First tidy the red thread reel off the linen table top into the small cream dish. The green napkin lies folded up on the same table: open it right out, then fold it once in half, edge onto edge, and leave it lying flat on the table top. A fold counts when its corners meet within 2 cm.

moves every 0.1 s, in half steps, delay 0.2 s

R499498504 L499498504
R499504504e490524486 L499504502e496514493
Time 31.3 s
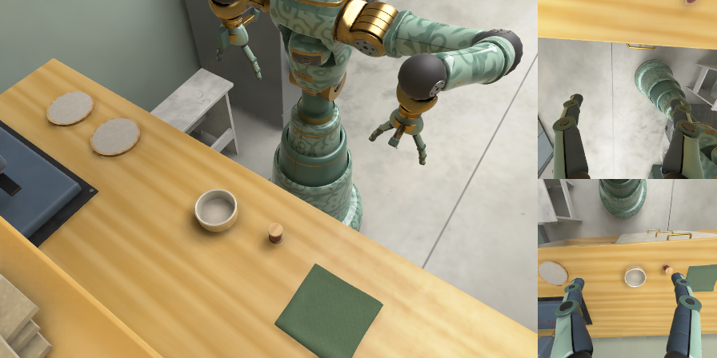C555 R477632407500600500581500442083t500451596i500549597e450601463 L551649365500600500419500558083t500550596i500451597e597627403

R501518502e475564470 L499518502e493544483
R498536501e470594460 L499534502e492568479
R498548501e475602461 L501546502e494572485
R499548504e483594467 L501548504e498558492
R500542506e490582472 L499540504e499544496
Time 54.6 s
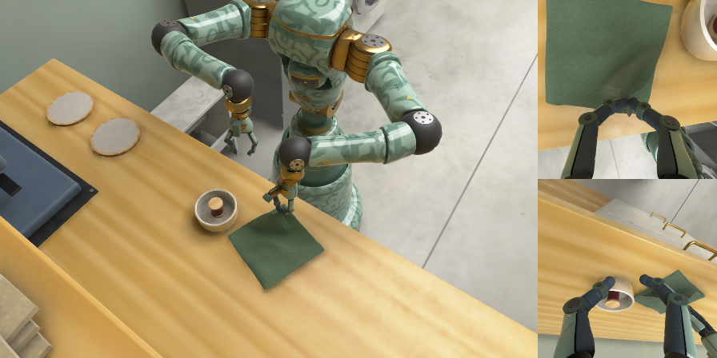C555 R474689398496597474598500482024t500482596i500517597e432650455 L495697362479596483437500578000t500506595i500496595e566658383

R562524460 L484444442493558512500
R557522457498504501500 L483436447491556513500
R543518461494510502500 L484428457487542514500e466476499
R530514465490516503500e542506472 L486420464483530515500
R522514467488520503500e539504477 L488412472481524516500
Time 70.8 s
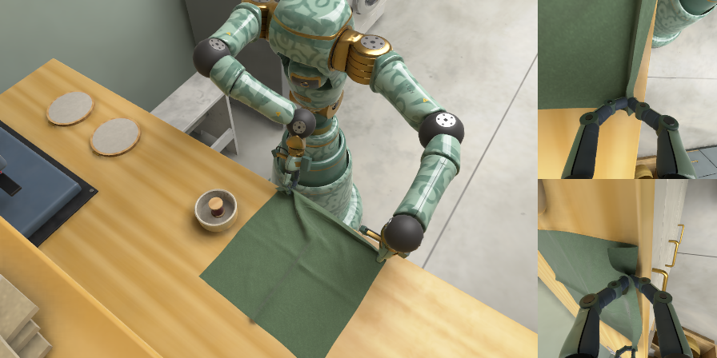C555 R501708381478584450559552562000t500497596i500505598e461649435 L550707340499598522557483580000t500505595i500496595e580663387

hold
R499498504500502500500
R499498502
hold
hold
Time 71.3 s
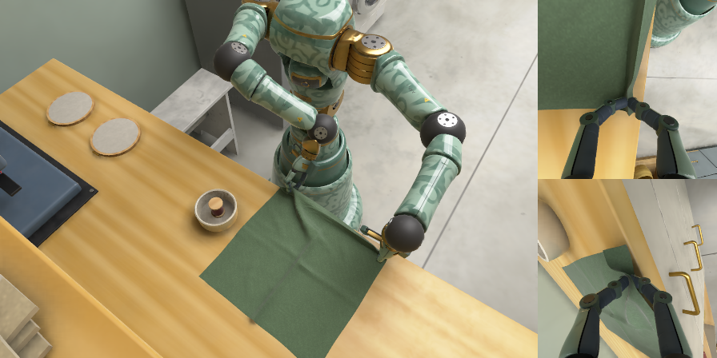C555 R501707381457581459573558537000t500497596i500505598e471650433 L550707340499598522557483580000t500505595i500496595e580663387

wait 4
Rt500511494i500480488 Lt500491495i500514492
Rt500502498i500492494 Lt500500499i500503498
Rt500491500i500506498 Lt500510501i500490501
Rt500487501i500511499 Lt500513501i500485501
Rt500486501i500513500 Lt500513501i500485502
Rt500493501i500509501 Lt500507501i500491501
Rt500498500i500503500 Lt500502500
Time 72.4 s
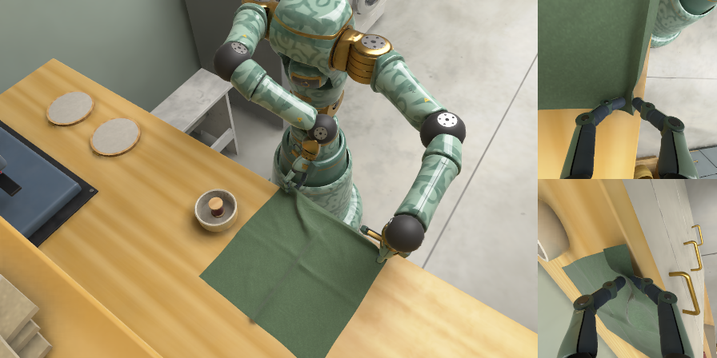C555 R501707381457581459573557537007t500490596i500508596e471650432 L551707340499598522557483580012t500513596i500490596e580663387

Li500499500
hold
hold
R506498523t500498500i500503500 L502490508
R515494539501506496500 L505482509
R511474532505530480500 L502470508
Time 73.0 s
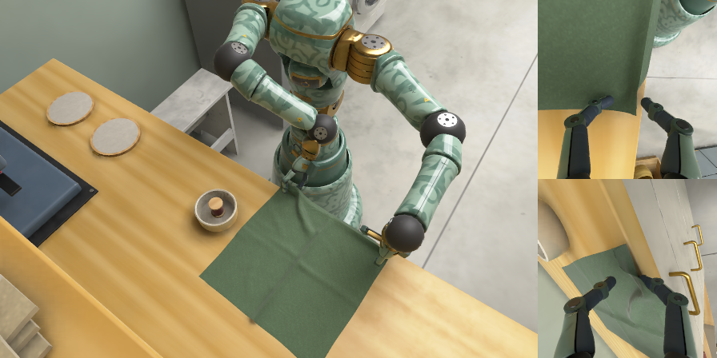C555 R502707382457581459573557537022t500483596i500516596e471650432 L551707340499598522557483580027t500519596i500481597e580663387

R500454516508558462500 L499460502
R489450499504574455500e485496504 L493460496493502498500
R482458486496582457500 L487468489486502496500
R478468479490586463500 L482476486479502493500
R475476476487588468500 L481484484475502490500
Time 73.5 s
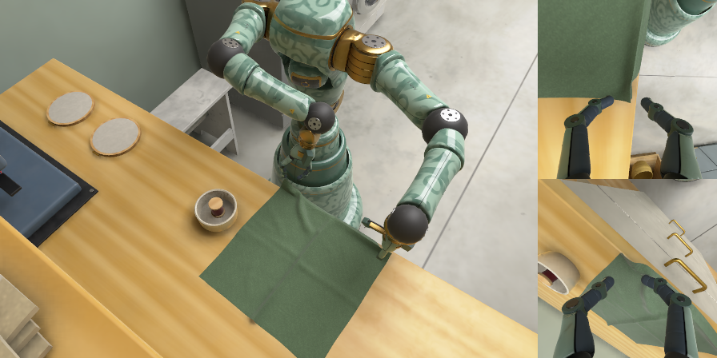C555 R502699386467592479594534500026t500481596i500519596e467648434 L550699339500598519558485580027t500519596i500481597e580661387

R472482473483590469500 L481488483473502491500
R469486471483590469500e490510501 L478490481473502491500
R466490468488588466500e492512500 L475492478478502489500
R466494466493586460500e491520498 L472494475484502486500
R463502465496586457500e491526498 L472498473486502485500
